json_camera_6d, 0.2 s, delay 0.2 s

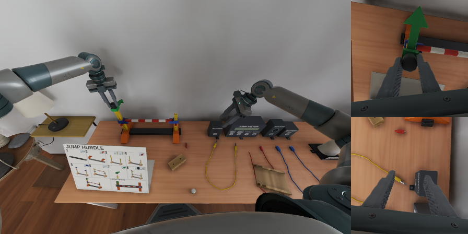R 290 23 710, -38 59 72, 9 -75 66, 61. L -385 -76 720, 0 66 75, 95 -22 20, 30. Base. Head -9 48. Camera 789, 0 -66 -75
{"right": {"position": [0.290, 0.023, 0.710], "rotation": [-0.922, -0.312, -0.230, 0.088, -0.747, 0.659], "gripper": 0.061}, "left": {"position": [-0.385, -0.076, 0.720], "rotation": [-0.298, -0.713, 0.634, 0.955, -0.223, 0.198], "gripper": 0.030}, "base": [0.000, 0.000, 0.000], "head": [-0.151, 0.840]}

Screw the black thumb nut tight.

{"right": {"position": [0.290, 0.023, 0.710], "rotation": [-0.922, -0.312, -0.231, 0.088, -0.747, 0.659], "gripper": 0.061}, "left": {"position": [-0.383, -0.076, 0.720], "rotation": [0.653, -0.563, 0.507, 0.758, 0.488, -0.433], "gripper": 0.000}, "base": [0.000, 0.000, 0.000], "head": [-0.151, 0.840]}
